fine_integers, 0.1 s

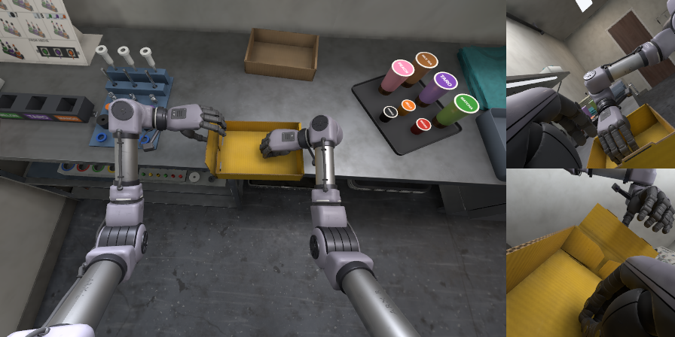R 548 -37 852, 1 36 -93, 0 93 36, 0, tips 16 50 119, 21 58 125, 5 57 124, -12 59 121, -31 60 110. L 546 141 980, 7 -57 -82, -10 81 -58, 57, tips 15 -10 124, 24 -82 125, 5 -83 125, -14 -83 122, -36 -83 110. Base. Head 3 69. Camera 217 2 1563, 36 2 -93, 6 -100 0
54772,-3700,85214,-27,30818,5702,0,1625,4961,11941,2141,5799,12493,500,5746,12392,-1179,5853,12140,-3081,6017,10969,54589,14086,98029,-1823,29540,-9393,5727,1482,-1026,12443,2372,-8247,12528,500,-8258,12536,-1402,-8324,12171,-3561,-8302,10951,0,0,0,567,12000

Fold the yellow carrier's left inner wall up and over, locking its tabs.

54340,-3722,83803,56,30914,5428,44,1574,4304,12240,2138,5353,12371,500,5507,12358,-1187,5835,12133,-3085,6012,10970,54373,19489,97513,-1834,29491,-9553,5285,1487,-1373,12443,2386,-7888,12528,500,-7875,12532,-1404,-7840,12170,-3460,-7895,10950,-1,-9,-1,568,12000
